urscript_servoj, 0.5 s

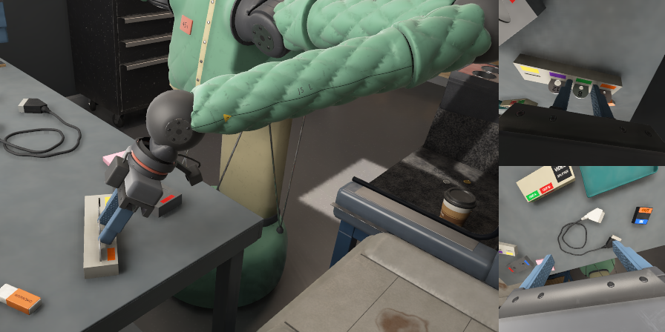R joints 106 23 -86 101 106 -97 80, 695 61 239, 0 0 -100, 0 -100 0, 110. L joints -23 107 12 117 94 -41 7, 699 497 38, 46 -23 -86, 45 90 0, 36. Torso joints 462. Camera 959 1037 503, -62 -60 -50, -73 68 9
servoj([1.8532, 0.4047, -1.4931, 1.7632, 1.8577, -1.7004, 1.3880]) # right
rq_move(0) # right
servoj([-0.4073, 1.8629, 0.2150, 2.0498, 1.6486, -0.7239, 0.1246]) # left
rq_move(173) # left
set_torso([0.462])

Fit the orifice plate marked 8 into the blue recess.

servoj([-0.4053, 1.8633, 0.2172, 2.0473, 1.6575, -0.7289, 0.1189]) # left
rq_move(206) # left
